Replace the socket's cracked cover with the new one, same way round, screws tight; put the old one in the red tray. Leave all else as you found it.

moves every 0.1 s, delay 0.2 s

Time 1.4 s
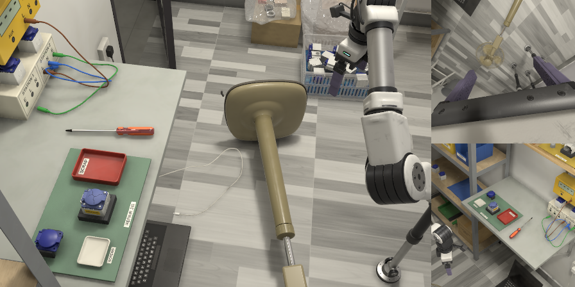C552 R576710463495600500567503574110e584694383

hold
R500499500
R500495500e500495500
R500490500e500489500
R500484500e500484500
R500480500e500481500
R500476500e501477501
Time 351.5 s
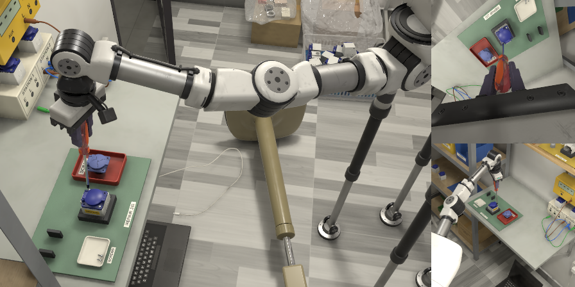C552 R431705415487599497472493404022e525675422

R501499498507443501500
R501500500508444501500
R500500500508444501500
R501500499508443501500
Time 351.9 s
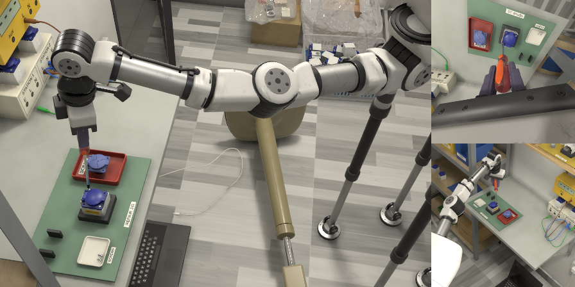C552 R432705414487599497550503413022e525675421

R501500499508443500500e501499501
R501500499508443500500
R501499500507443501500
R501500501507447501500
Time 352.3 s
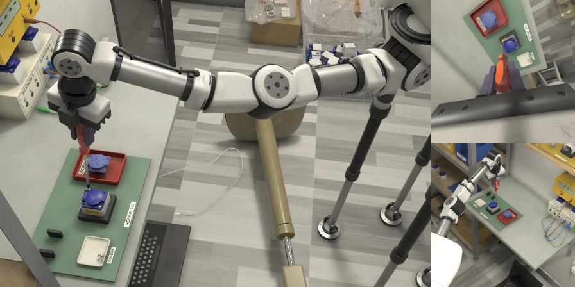C552 R432705414488599497594511467022e525676421

R501500500504466501500
R501500500502486500500
hold
hold
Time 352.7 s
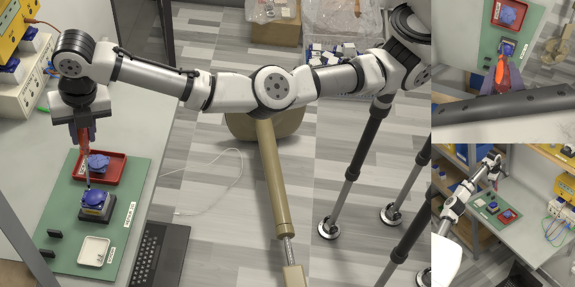C552 R432705414488599496592513537022e525677421

R499500500
R499502499
R500504499
R500506499
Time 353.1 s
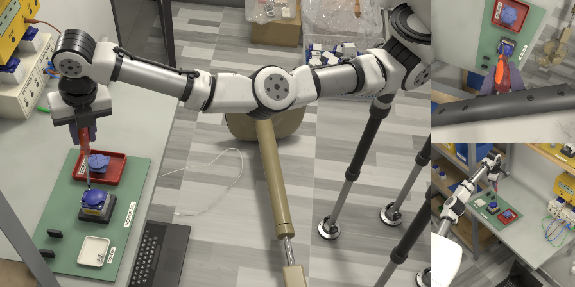C552 R432705414488599497592512538022e525677421

R500506500
R499508500500504500500
R498508500497522499500
R498508500494543498500
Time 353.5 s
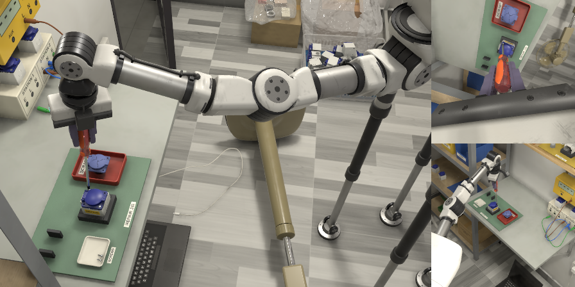C552 R432706414487599496592513537022e525678420

R498508500493554498500e501499500
R498508500493557498500e502498499
R498508500493558498500
R498508501492559498500
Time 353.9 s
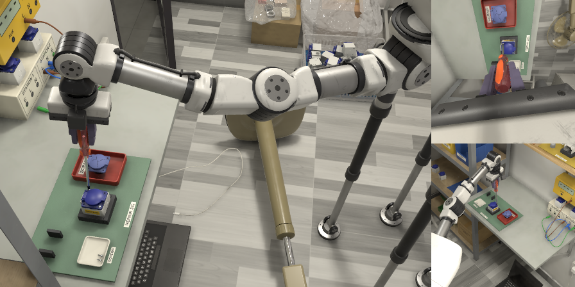C552 R432706414487599496599512489022e525677420

R498508501492559498500
R498508501492558498500
R499508501493558498500
R499508501493558498500e502500498
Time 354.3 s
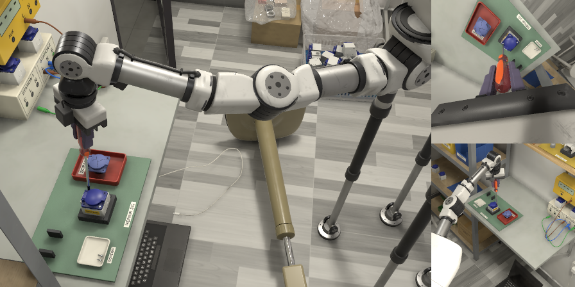C552 R432706414487599496552504414022e525676421

R499508501493558498500e502500498
R499508501492558498500e502500498
R499508501492558498500
R499508500493558498500
